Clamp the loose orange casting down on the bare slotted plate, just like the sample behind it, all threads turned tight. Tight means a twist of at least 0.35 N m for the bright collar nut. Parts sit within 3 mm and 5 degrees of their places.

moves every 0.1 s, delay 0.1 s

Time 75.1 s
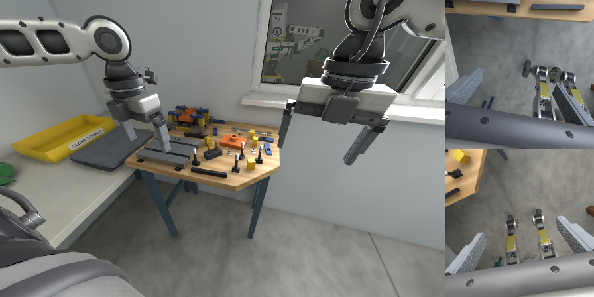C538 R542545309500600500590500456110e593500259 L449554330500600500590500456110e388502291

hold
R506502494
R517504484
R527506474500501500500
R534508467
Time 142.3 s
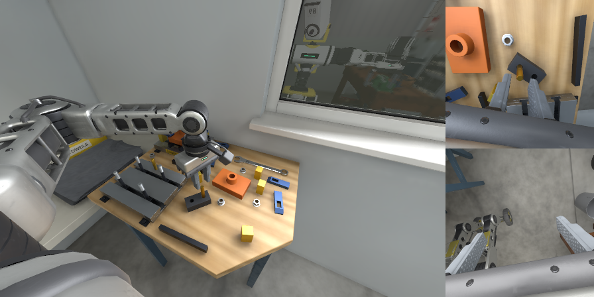C538 R616563236500600500587500450110e611534169 L482589325500600500429500429028e410535320

L499521501
L500517500
L500513500
L500510500
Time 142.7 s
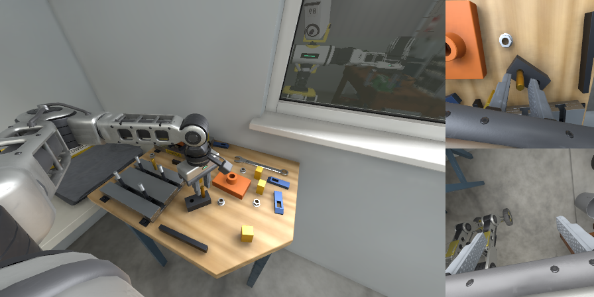C538 R616563236500600500586500450110e611534169 L481597325500600499429499429028e410538320

L500506500
hold
hold
L500500500500500500472
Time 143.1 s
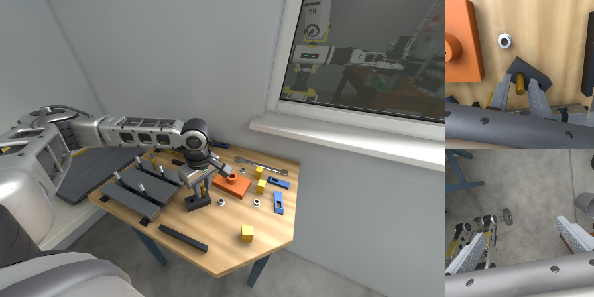C538 R616563236500600500586500450110e611534169 L481599325500600500429500429028e410538320

hold
hold
hold
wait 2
L500486500
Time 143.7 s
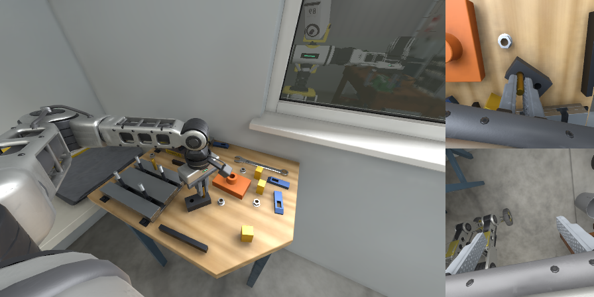C538 R616563236500600500587500450110e611534169 L481599325500600500429500429011e410538320

L498471501
L488463508
L477463515
L468466520
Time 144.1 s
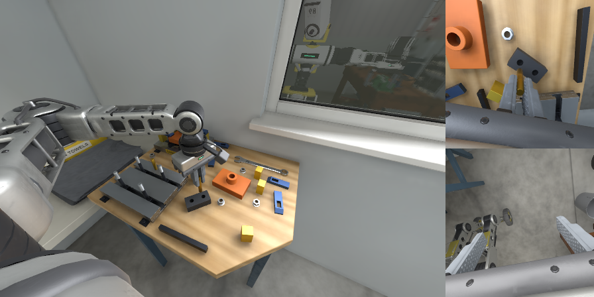C538 R616563236500600500587500450110e611534169 L476585328500600500429500429011e405533317

L464470523
L461474525
L460477526
L459479526
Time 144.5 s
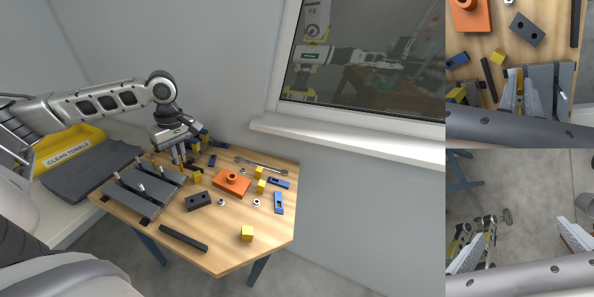C538 R616563236500600500587500450110e611534169 L460573339500600499429500429011e395530309

L459482526
L459493526
L462508525500501500500
L471528519
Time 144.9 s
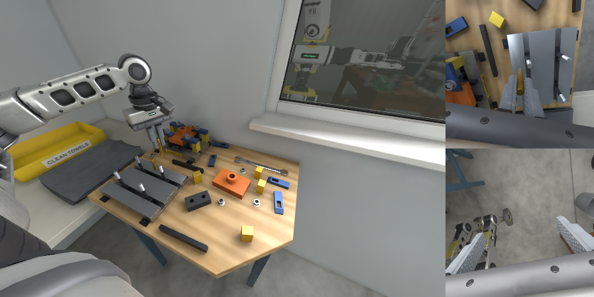C538 R616563236500600500587500450110e611534169 L443570350501600499429500430011e390530303

L481541512
L491541506501500501500
L496532502
L499518500
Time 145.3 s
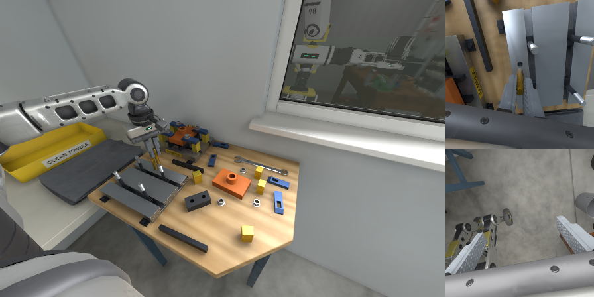C538 R616563236500600500586500450110e611534169 L437586353500600499429499430011e388532301

hold
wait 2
L501499500
hold
L501499500
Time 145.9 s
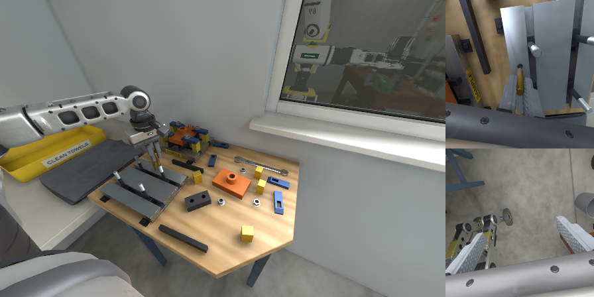C538 R616563236500600500587500450110e611534169 L437587353500600500429500430011e388532301

hold
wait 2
L500504499
L500509499
L500512499
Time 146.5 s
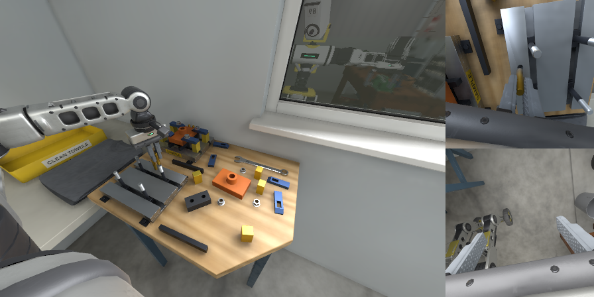C538 R616563236500600500587500450110e611534169 L437589353500600500429500430011e388532301

L500514499
L500515500
L500514500
L500511500
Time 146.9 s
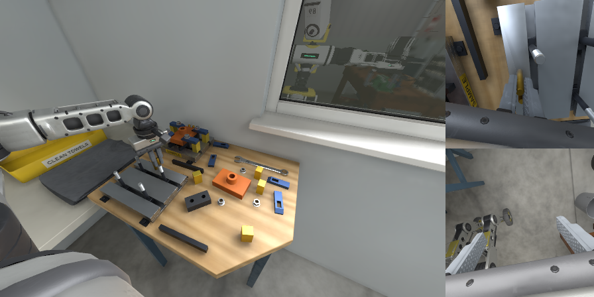C538 R616563236500600500587500450110e611534169 L437595353500600500429499430011e389533301

L500507500
hold
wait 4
L499501499
hold
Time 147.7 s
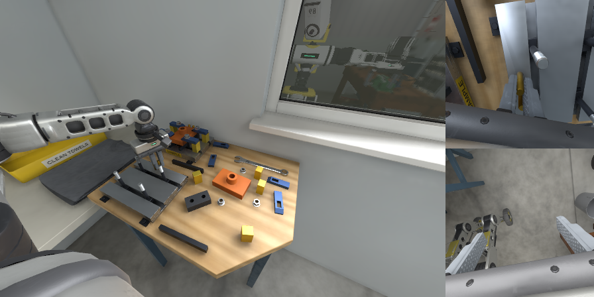C538 R616563236500600500587500450110e611534169 L437597353500600500429500430011e388533301

hold
L500501500
hold
L500501500500500500513
hold
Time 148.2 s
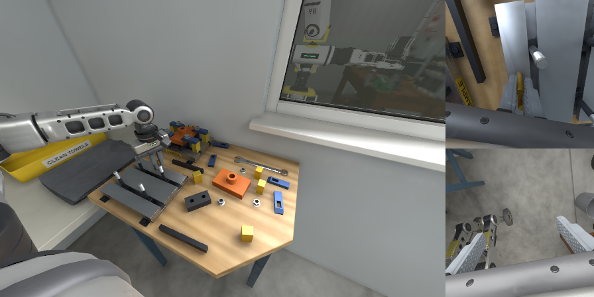C538 R616563236500600500587500450110e611534169 L437597353500600500429500430019e388533301

hold
hold
hold
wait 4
L500485500
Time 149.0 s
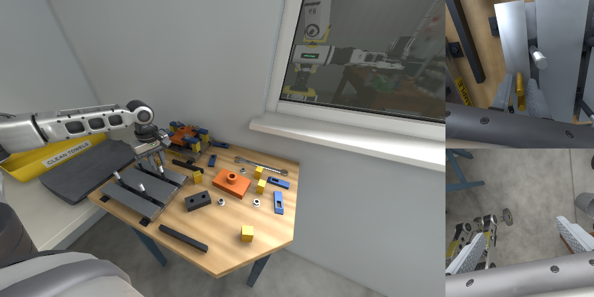C538 R616563236500600500587500450110e611534169 L437597353500600500429500430024e388533301

L502471501500499500500
Re501500500 L510469505500495500500e506493508
L520476510500491500504
L528492516500487500500
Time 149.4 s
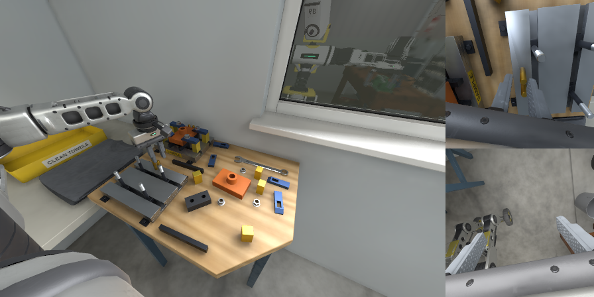C538 R616563236500600500587500450110e612534169 L442586355500600500434500425028e391531304

L534510518500484500500
L536524519500482500500
L535530517500483500500
L525531512500488500500
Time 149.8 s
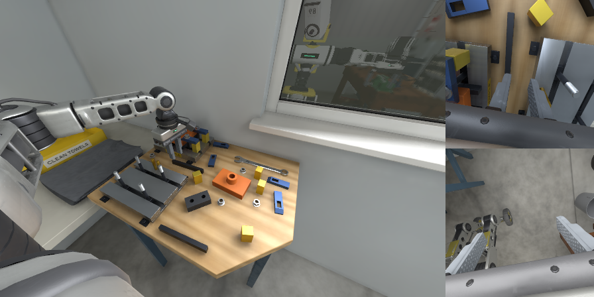C538 R616563236500600500587500450110e611534169 L456594363500600500455500411028e403535315

L514527507500493500500
L505516503
hold
L500500500
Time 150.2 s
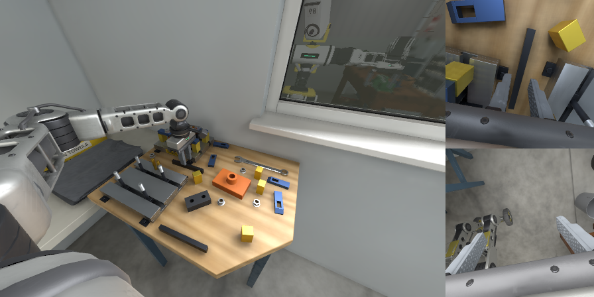C538 R616563236500600500587500450110e611534169 L460601365500600500460499408028e407538318

hold
L500501500
L500508500
L500516500
L500518500
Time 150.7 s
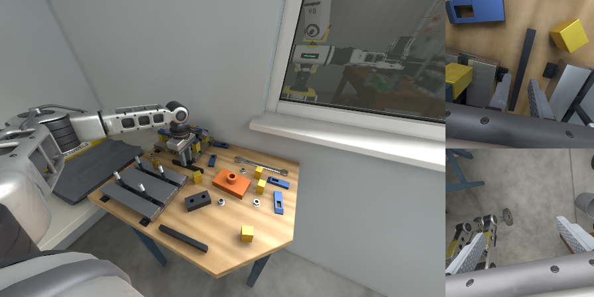C538 R616563236500600500586500450110e611534169 L460605365500600499460500408028e407539318

L500514500
L500508500e501499501
hold
L500499500501500500500
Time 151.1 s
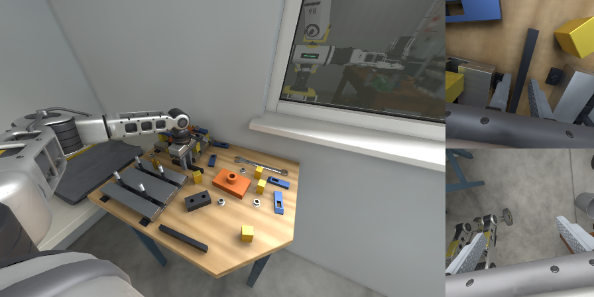C538 R616563236500600500587500450110e611534169 L460608365500600499460499408028e407539318

L500499500501500500472
hold
hold
hold
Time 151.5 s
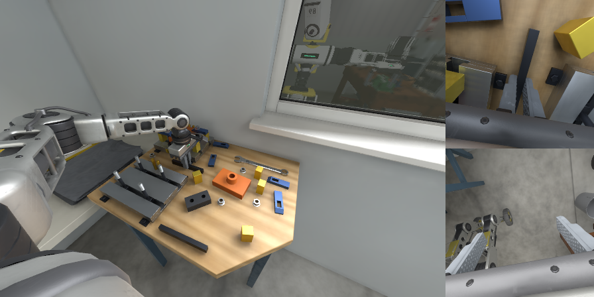C538 R616563236500600500587500450110e612534169 L460608365500600500460500408011e407539318

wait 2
L499485500500501500500
L498469498500503500500
L496457495500508500500
L493454491500513500500
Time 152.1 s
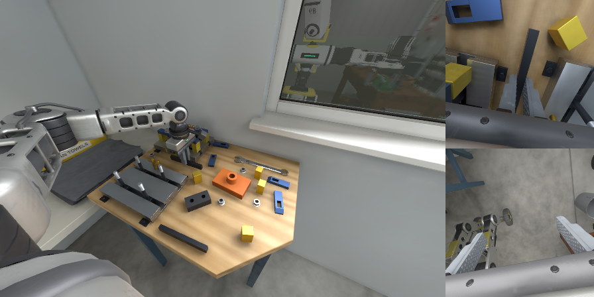C538 R616563236500600500586500450110e612534169 L459598364500600500455500411011e405536317

L491459490500516500500
L490469489499518500500
L489477488499518500500
L489481488500518500500
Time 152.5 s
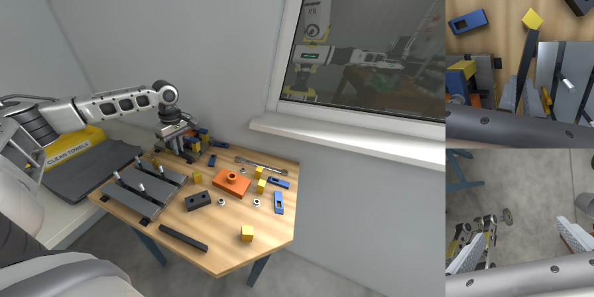C538 R616563236500600500587500450110e612534169 L455583359500600500434500425011e400532313

L489485488500519500500
L490488488500519500500
L490490488500518500500
L490491488500518500500
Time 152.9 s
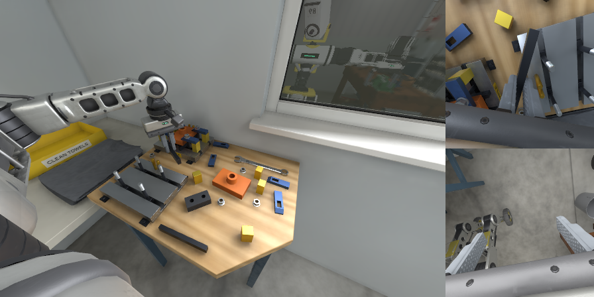C538 R616563236500600500587500450110e612534169 L450578354500600500415500447011e395530308

L489492488500518500500
L489493488500518500500
L489495488500519500500
L490496489500519500500
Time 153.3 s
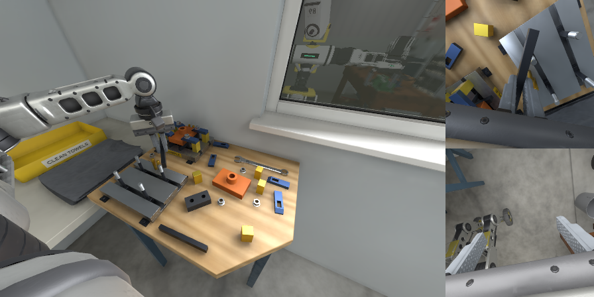C538 R616563236500600500587500450110e612534169 L445575349500600501404500472011e390530303

L490497488499518500500
L489497488499518500500
L489498488500518500500
L489499488500518500500
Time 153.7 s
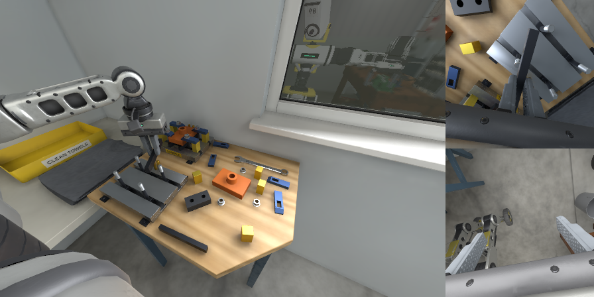C538 R616563236500600500587500450110e612534169 L441574343500600500400500500011e386530298

L489500488500518500500
L490501488500519500500
L490504488500519500500
L490508489500518500500
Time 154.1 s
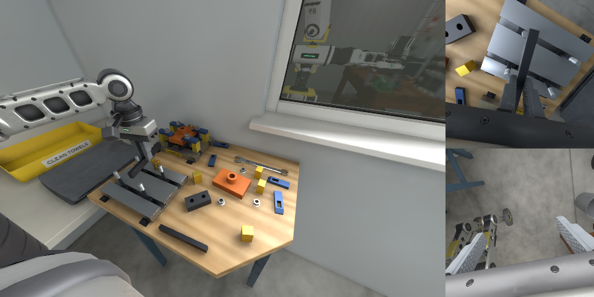C538 R616563236500600500586500450110e612534169 L436575338500600500404500528011e382529291

L491515490500514500500
L494518493500510500500
L497512497500505500500
L499504499
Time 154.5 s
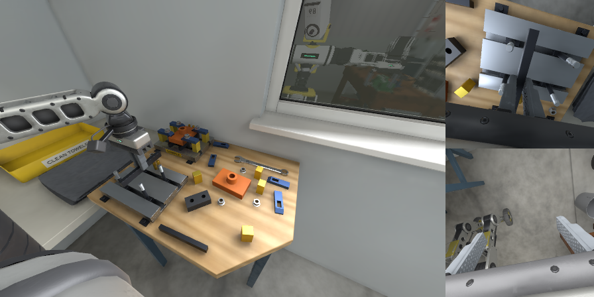C538 R616563236500600500587500450110e612534169 L433582335500600500409500542011e380529287

hold
hold
L500503499500501501500
L500509499
L500516500500500500500
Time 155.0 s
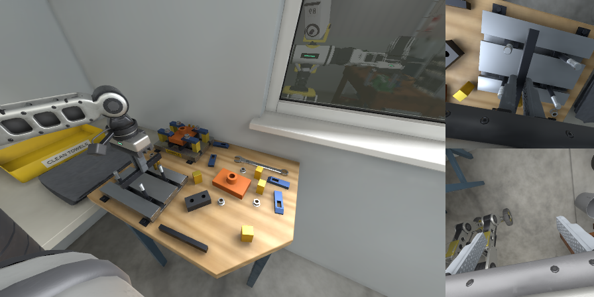C538 R616563236500600500587500450110e612534169 L433584335499600500410499543011e380529287

L500520500
L500522500
L500523500
L500523500
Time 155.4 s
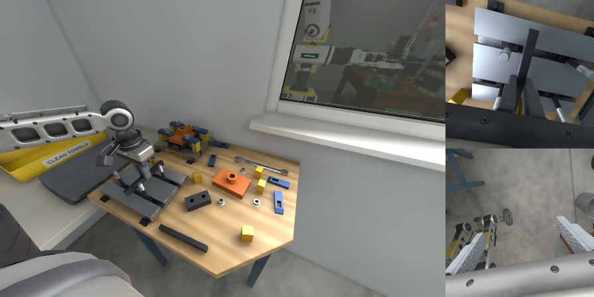C538 R616563236500600500587500450110e612534169 L433594335500600500410500543011e380529287

L500521499
L500514500
L500507500
L500502500
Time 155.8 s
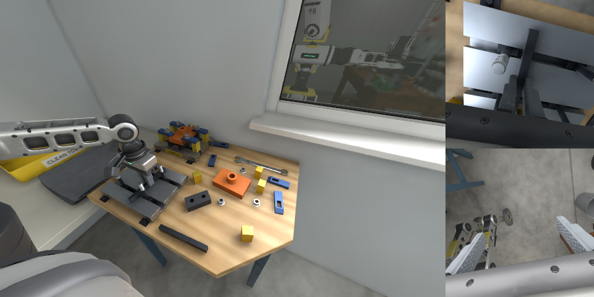C538 R616563236500600500587500450110e612534169 L433601335500600500410500543011e381530288

hold
hold
L500501500500500500512
hold
hold
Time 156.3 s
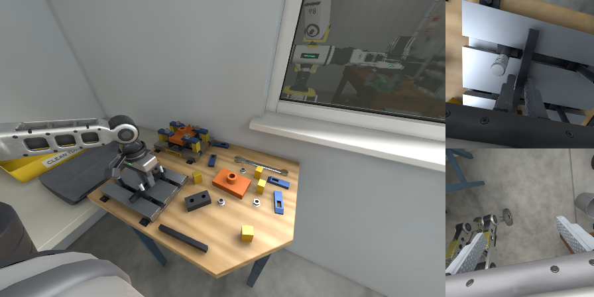C538 R616563236500600500587500450110e611534169 L433601335500600500410500543023e381530288

hold
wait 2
L501485499500499500500
L503469498500497501500
L506461493500492501500
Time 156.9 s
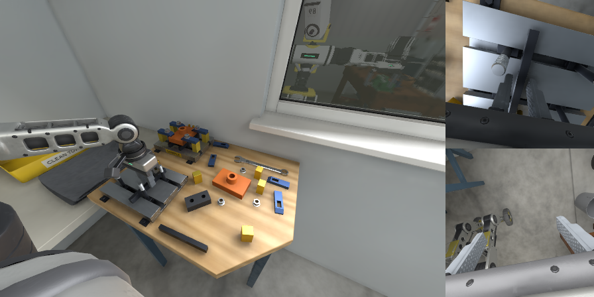C538 R616563236500600500586500450110e612534169 L434597335500600501409500542023e381529288

L510462489500487502500
L512471486501484503500
L514482485501482503504
L514491485500482502500
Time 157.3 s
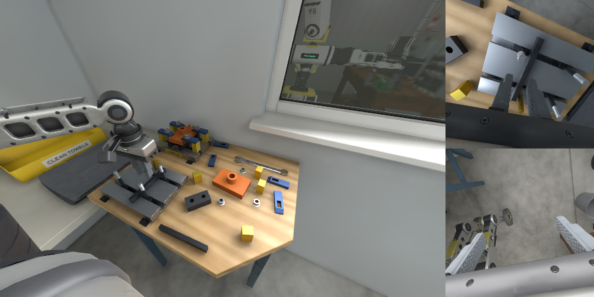C538 R616563236500600500586500450110e611534169 L438583330496600501403496523026e381529289

L514496484499482502500
L513499484500481503500
L513502484500481503500
L514505484499481503500
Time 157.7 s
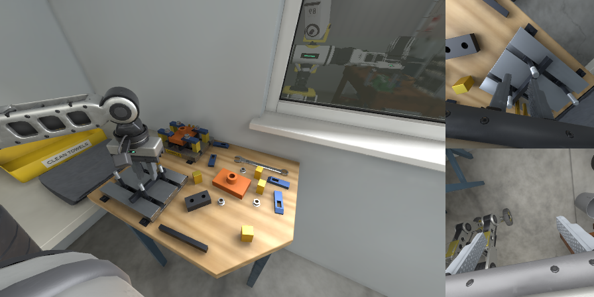C538 R616563236500600500587500450110e612534169 L444581323492600500400492495027e383530293

L514506484499482503500
L514507485499482503500
L514508484499481502500
L514510484499481502500
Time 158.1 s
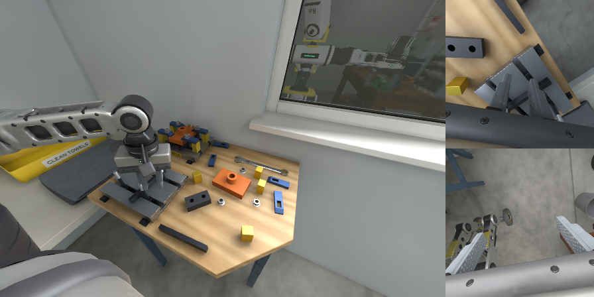C538 R616563236500600500587500450110e612534169 L450584316488599496406488469027e387532299

L514510484499481503500
L514510484499481503500
L514511483498482502500
L514511483498482502500e511504513
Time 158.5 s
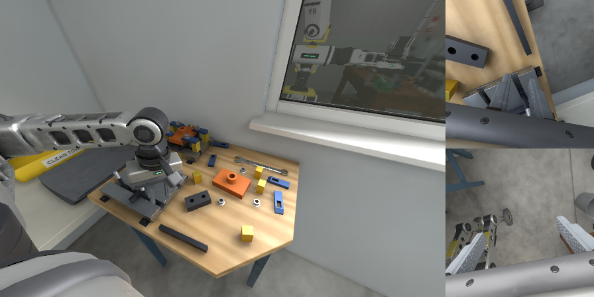C538 R616563236500600500587500450110e611534169 L456588309486599491419484444027e392535306

L515511483498481502500e511503513
L515510484498481502500
L515511484498482501500
L515513484498482501500
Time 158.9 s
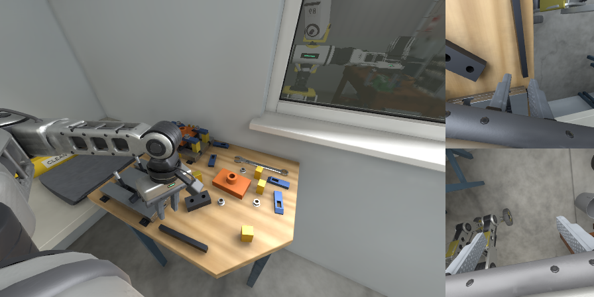C538 R616563236500600500586500450110e611534169 L462593302486598485438479425027e398537311

L515513484497482501500
L513514485497483501500
L511515487498486501500
L506510493499492501500
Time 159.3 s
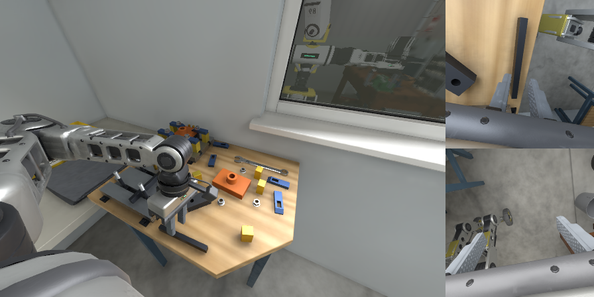C538 R616563236500600500587500450110e611534169 L468599295490597478459476412027e403541314

L502503498500497500500
hold
hold
L500511501
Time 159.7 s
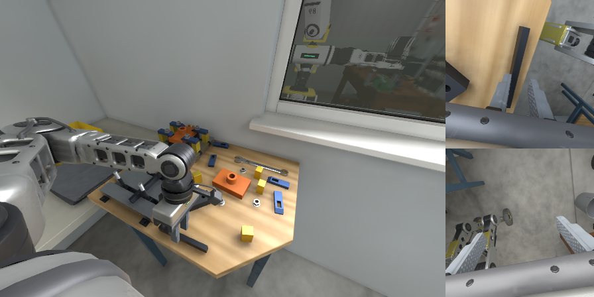C538 R616563236500600500587500450110e612534169 L469601294490597477464475410027e403542314

L500520501
L500516500
L500507500
L500506500
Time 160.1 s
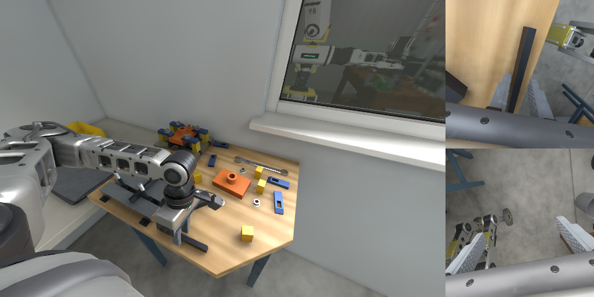C538 R616563236500600500586500450110e612534169 L469606294491597477463475410027e403544314

L500508500
L500506500
hold
hold
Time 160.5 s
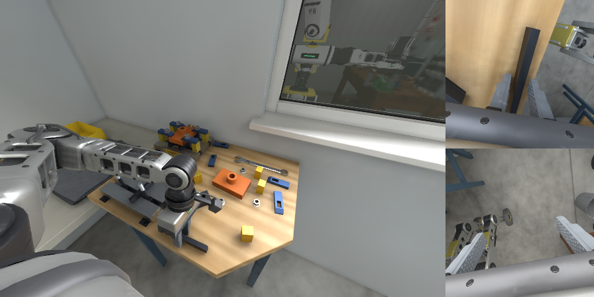C538 R616563236500600500587500450110e611534169 L469609294490597477463475410027e403545314

L500500500500500500473
hold
hold
hold
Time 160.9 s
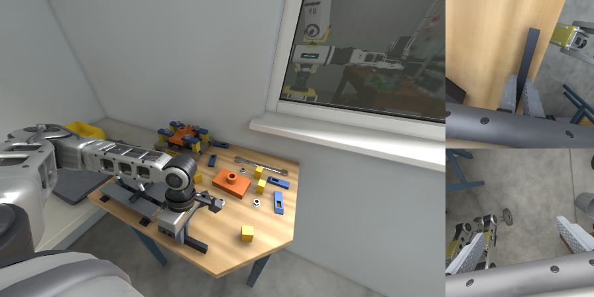C538 R616563236500600500587500450110e611534169 L469609294490597477463475410011e403545314

hold
hold
L499484502500498500500
L497467504501496500500
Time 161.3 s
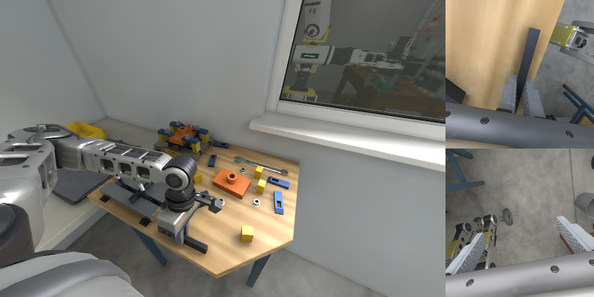C538 R616563236500600500587500450110e611534169 L469609294490597477464475410011e403544314

L491456509501492500500
L485454514502487499500
L482460518503484499500
L480469519503482500500
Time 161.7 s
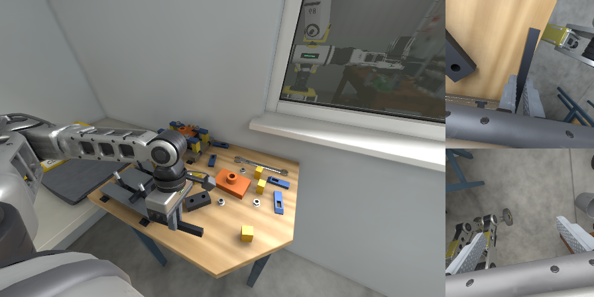C538 R616563236500600500587500450110e611534169 L465590299495598479477478405011e394535307

L480477520502481500500
L480482521503481500500
L479485521503481500500
L478487521503481501500
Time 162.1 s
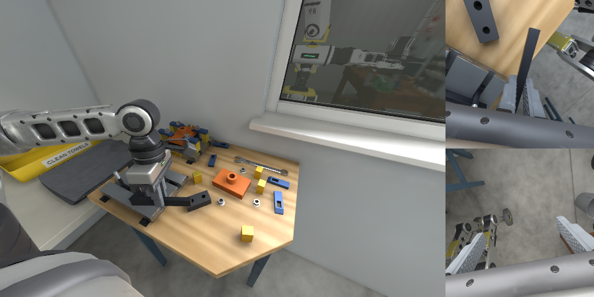C538 R616563236500600500587500450110e612534169 L456581308501598482505482402011e385530296

L478490521503481501500
L479491521504481501500
L479493521504481501500
L479494521503481501500
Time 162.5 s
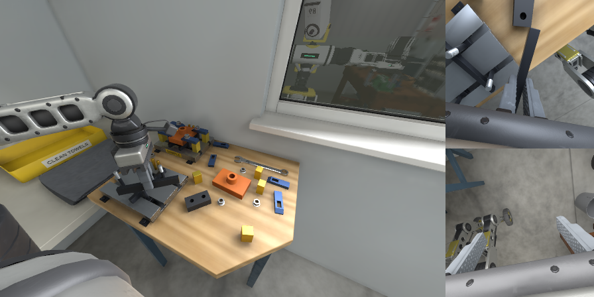C538 R616563236500600500587500450110e612534169 L447577317504599488533487406011e381528288

L478496521503481502500
L478497521503481502500
L478498521503481502500e496502493
L478499521502481502500
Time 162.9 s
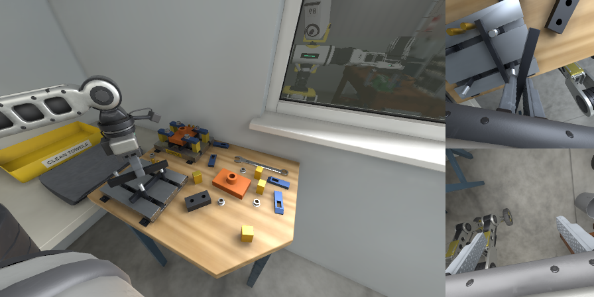C538 R616563236500600500587500450110e612534169 L437575326505600493558492419011e379528284

L478501521502481502500
L478504520502481502500
L477507520503481503500
L478513519502482503500
